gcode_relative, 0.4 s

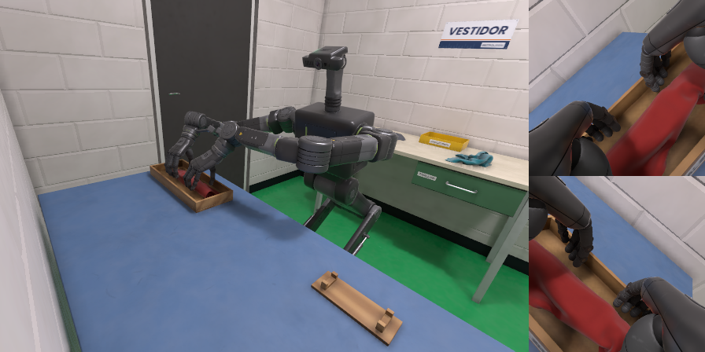R 567 -316 841, 2 11 -99, 96 29 5, 63, tips 15 8 124, 21 86 125, 4 86 125, -12 86 121, -28 88 109. L 563 -187 844, 2 -11 -99, -97 25 -5, 63, tips 15 -8 124, 21 -85 126, 4 -86 125, -13 -86 122, -26 -84 111. Base. Camera 980 582 1266, -63 -66 -41, -74 67 7

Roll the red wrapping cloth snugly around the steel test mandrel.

T1 G91 G1 X-5.9 Y-0.2 Z68.4 A0.0 B0.0 C0.0 S63.3
T2 G91 G1 X-15.4 Y13.1 Z75.0 A0.0 B0.0 C0.0 S63.1
T2 M100 (little) -0.5 -0.6 0.3
